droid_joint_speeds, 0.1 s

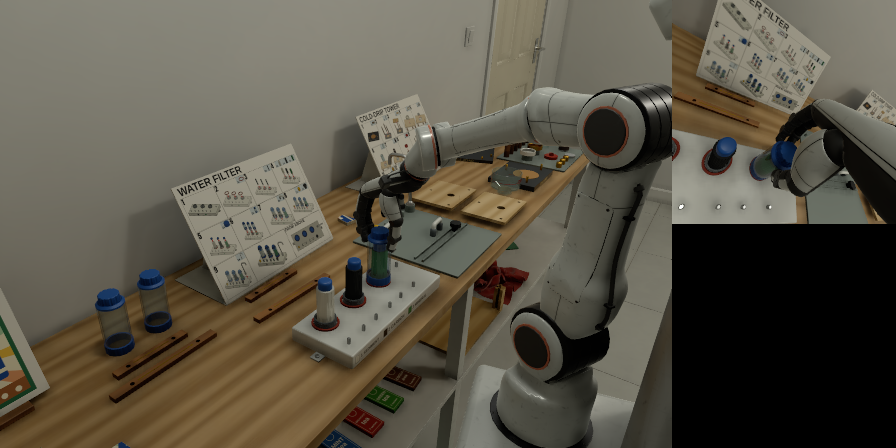R joints 40 -12 127 1 33 -22, 457 -280 933, 1 0 -100, 84 -54 1, 50, tips 15 30 176, 35 100 178, 9 103 179, -14 60 80, -31 59 72. Torso joints 386. Base. Camera 121 780 1517, 35 -83 -44, -92 -39 0

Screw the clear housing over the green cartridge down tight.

[-0.01, 0.00, 0.01, -0.02, -0.01, 0.04, 0.61, 0.000, -0.013, 0.000, 0.001, 0.013, 0.001, 0.002, 0.019, 0.003, 0.000, 0.000, 0.000, 0.000, 0.000, 0.000, 0.000, 0.000, 0.000, 0.00]
